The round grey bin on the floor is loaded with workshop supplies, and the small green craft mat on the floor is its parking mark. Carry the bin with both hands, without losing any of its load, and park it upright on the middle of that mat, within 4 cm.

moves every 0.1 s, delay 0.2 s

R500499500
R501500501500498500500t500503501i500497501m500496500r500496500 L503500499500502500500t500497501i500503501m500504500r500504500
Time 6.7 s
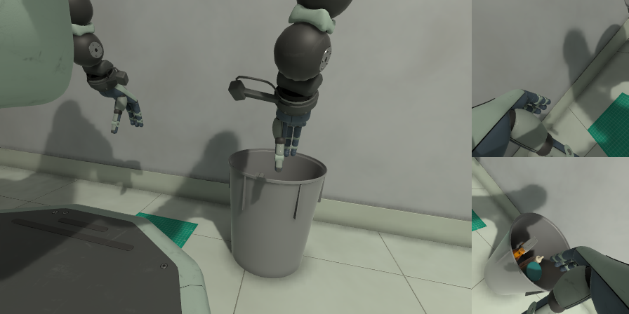C519 R522537357499600500525500597081t513490603i518589604m503590605r489590602e532422316 L430535406500600501475501403081t513510603i518411604m503411605r489410602e404423361

R504500503500495500500t500507501i500493501m500493500r500493500 L508500499501505500500t500493501i500507501m500507500r500507500
R507500505500491500500t500510501i500490501m500490500r500490500 L515500498502510500500t500490501i500510501m500510500r500510500
R510500508501487500500t500511500i500489500m500489500r500489500 L520501498502513500500t500489500i500511500m500511500r500511500
R513501510501484501500t500511500i500490500m500489500r500489500 L525502497502516500500t500489500i500510500m500511500r500511500
R514502511501482501500t500511500i500489500m500489500r500489500 L528502497502517500500t500489500i500511500m500511500r500511500
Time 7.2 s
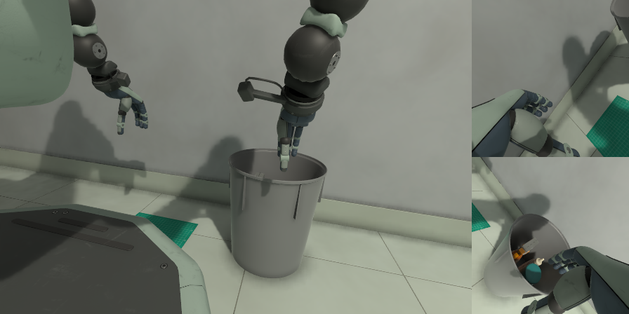C519 R525537359499600500516500599071t513498605i518580606m503582605r490582602e535423313 L435535406500600502465502406071t513502605i518420606m503419605r489418602e405424361

R514501511501482500500t500504500i500498500m500496500r500494500 L530502497502518500500t500498500i500501500m500501500r500506500
R515501511501482500500t501518498i500491499m500495499r500495500 L530502496502518500500t501481498i500510499m500505499r500506500
R515500512501482501500t500501500i500499500m500499500r500499500 L530501496502518500500t500499500i500501500m500502500r500501500
R516501512501482501500t500503500i500496500m500495500r500496500 L531502497502518500500t500497500i500504500m500505500r500504500
R516501512501482500500t501514498i500490499m500494500 L530502497502518500500t500498500i500502500m500501500
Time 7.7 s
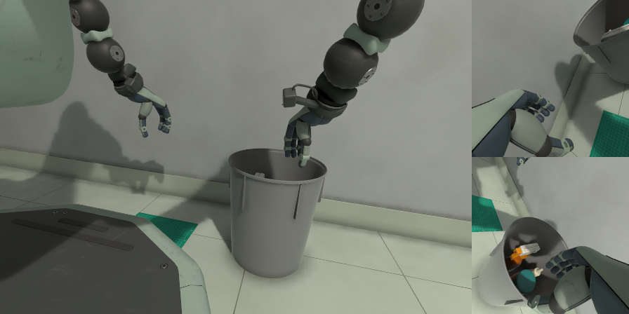C519 R533538365498600502482498598043t513514604i518568605m503570605r490569602e544428307 L451537404501600506437505422044t513487604i518432605m503429605r490431602e408427362

R516501512501482500500t503534489i499480496m500489498 L530502497503518500500t502476494i500515498m500506499
R515500512501482501500t500498500i500501500m500499500r500499500 L530501497503518500500t499500500i500501500m500501500r500501500
R515500511501483501500 L530501496502518500500m500502500
R515501511501483500500 L529502497502518500500t499513502m500500501
R514501512501482500500 L529502497502518500500
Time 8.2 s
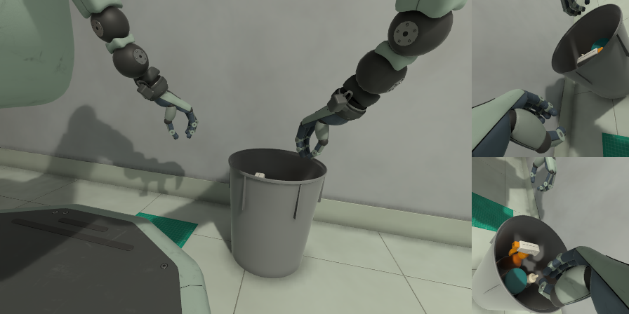C519 R542539372496600502450496587019t514529602i517558604m503563604r490566602e547435310 L468538402502599510415507448028t513477603i518439605m504434605r490434602e414432363

R514501511501482500500i500501500 L528502497502518500500
R514501510501482501500 L527502497502518500500
R513501510501482501500 L526502497503518500500e504518507
R512501510501483500500 L525502497503518500500e502520509
R511501510501483500500 L523502498502518500500e504520507
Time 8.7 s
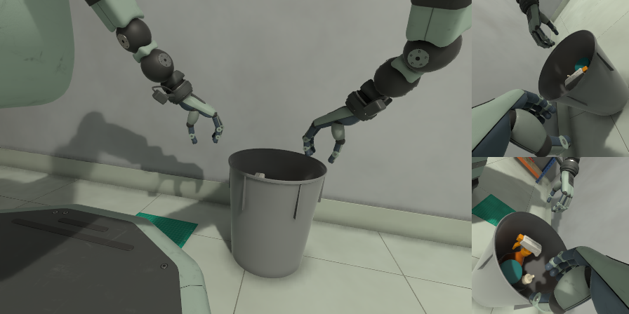C519 R550540377495600503424494565040t513513604i518566605m503566605r490566602e550445315 L483539400505599513402508481040t513487604i518434605m504434605r490434602e420439365

R511502509501482500500 L523502497502518500500e505521506
R511503508501483500500 L520503498502517500500e504521505
R509502507500485500500 L517503498502515500500
R507501505500487500500 L513502498501513500500
R505500503501490500500 L509502499501510500500
